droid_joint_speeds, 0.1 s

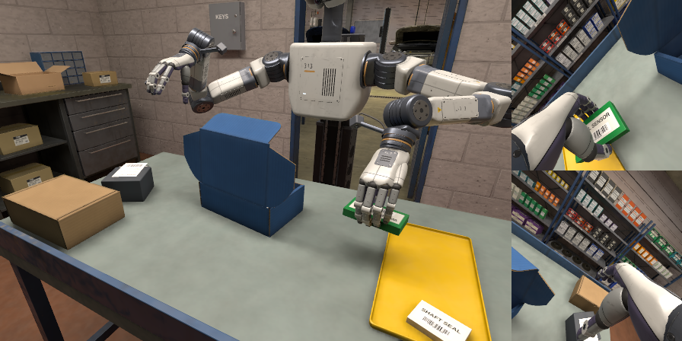R joints 54 48 -24 118 43 -86 33, 594 -265 313, 38 3 -93, 92 9 38, 96, tips 15 -12 123, 21 105 124, 4 106 126, -12 107 122, -28 105 102. L joints 67 64 -69 102 59 -61 33, 597 325 115, 1 3 -100, -99 13 0, 60, tips 16 -7 124, 21 -82 125, 4 -82 125, -13 -82 122, -28 -78 109. Torso joints 660. Base. Camera 1185 427 450, -76 -52 -40, -56 83 -1

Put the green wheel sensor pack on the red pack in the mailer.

[0.00, 0.00, 0.00, 0.01, 0.00, 0.00, 0.00, 0.00, 0.000, 0.000, 0.000, 0.000, 0.000, 0.000, 0.000, 0.000, 0.000, 0.000, 0.000, 0.000, 0.000, 0.000, 0.000, 0.00, -0.32, 0.01, 0.40, -0.40, -0.42, 0.66, 0.53, -0.013, -0.008, -0.003, 0.000, 0.000, 0.000, 0.000, 0.000, 0.000, 0.000, 0.000, 0.000, 0.000, 0.000, 0.000, 0.000, 0.000, 0.000, 0.00]
